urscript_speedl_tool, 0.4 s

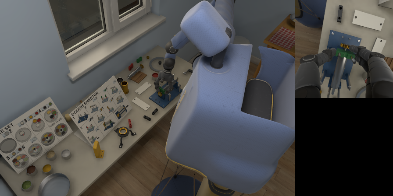R 117 1415 1262, -14 99 -10, -86 -7 51, 42, tips 0 -33 176, 15 25 176, -15 39 178. Base. Camera 1523, 0 77 64, 100 0 0

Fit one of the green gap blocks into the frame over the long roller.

speedl(in_tool([0.000, 0.000, 0.000, 0.00, 0.00, 0.00]), a=5)
rq_move(182)
set_thumb([0.000, -0.029, 0.005])
set_index([0.000, 0.010, 0.003])
set_middle([0.000, 0.046, 0.010])
set_base([0.000, 0.000, 0.000])
